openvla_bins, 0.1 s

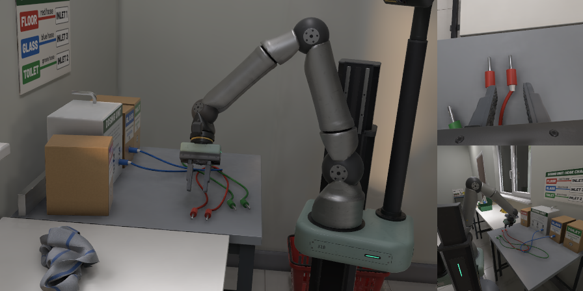R -59 114 1530, -9 94 -33, -100 -7 6, 34. Base. Camera 615, 6 -96 -28

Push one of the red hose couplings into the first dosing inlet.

127 134 126 128 128 128 78 128 128 128
